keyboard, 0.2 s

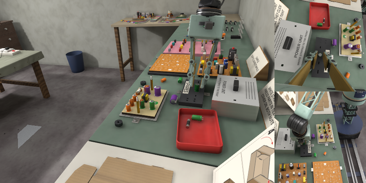R 208 360 709, -18 94 -28, -93 -7 37, 27. Camera 417, -4 48 88, 100 9 0

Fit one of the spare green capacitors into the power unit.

> a2 r1 s3 i7 l4
